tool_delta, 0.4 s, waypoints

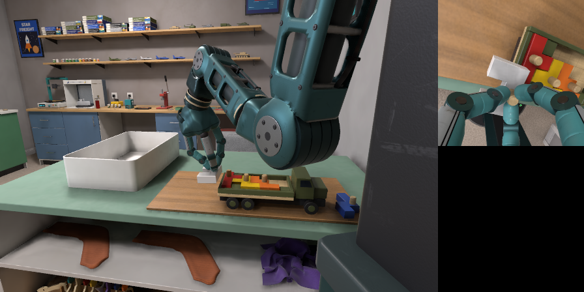R -19 207 599, 26 96 12, 92 -21 -33, 8, tips 0 -10 152, 12 7 152, -12 7 152. Base. Camera 329, 0 26 97, 100 1 0

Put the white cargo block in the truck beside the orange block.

R543620487499501495492t500515492i481489488m519489487 B500500500
